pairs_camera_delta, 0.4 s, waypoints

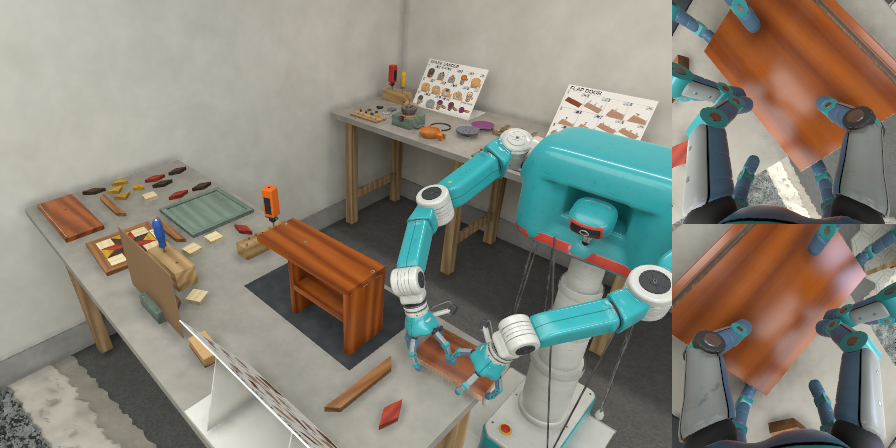R 243 335 1231, 31 91 26, -68 40 -61, 92, tips 0 -53 123, 52 0 123, 0 52 123, -56 0 123. L 326 373 1165, -28 65 71, 67 -39 63, 91, tips 0 52 123, 51 0 123, 0 -52 123, -56 0 123. Base. Camera 967, -2 -85 -52

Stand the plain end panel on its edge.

R: position x=+4 y=-23 z=-16 rotation rx=-0.7 ry=-0.1 rz=-0.7 grip=+1 thumb thumb_x=+0 thumb_y=+0 thumb_z=+0 index index_x=+9 index_y=+0 index_z=-2 middle middle_x=+0 middle_y=+0 middle_z=+0 ring ring_x=+14 ring_y=+0 ring_z=+0 | L: position x=-2 y=-27 z=-11 rotation rx=+0.2 ry=+0.0 rz=+0.5 grip=+1 thumb thumb_x=+0 thumb_y=+0 thumb_z=+0 index index_x=+10 index_y=+0 index_z=-1 middle middle_x=+0 middle_y=+0 middle_z=+0 ring ring_x=+16 ring_y=+0 ring_z=+0 | base forward=+0 left=+0 turn_left=+0.0
